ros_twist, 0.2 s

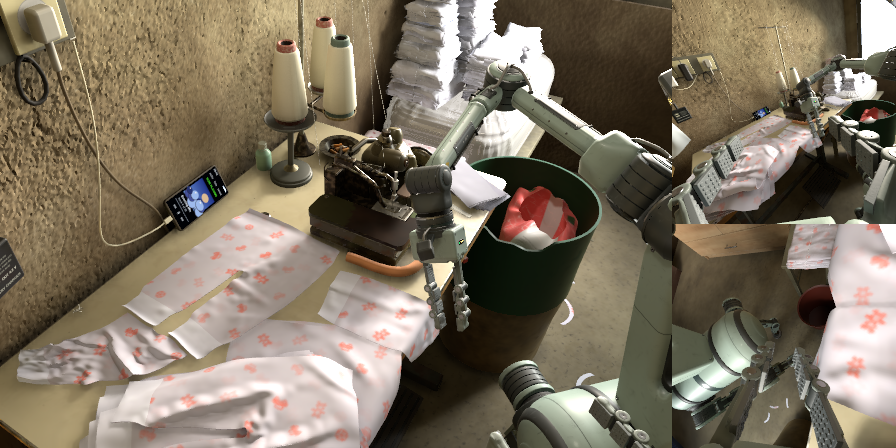R 400 -196 787, -6 53 -84, 65 -62 -44, 30. L 468 128 1018, 11 -99 -7, -99 -10 -6, 116. Camera 752 368 1536, -19 -74 -65, -97 24 1

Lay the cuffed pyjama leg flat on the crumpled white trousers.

right_twist: {linear: {x: 0.058, y: -0.034, z: 0.115}, angular: {x: -0.15, y: -0.22, z: 0.04}}
right_gripper: {position: 0.030}
left_twist: {linear: {x: 0.000, y: 0.000, z: 0.000}, angular: {x: 0.00, y: 0.00, z: 0.00}}
left_gripper: {position: 0.116}
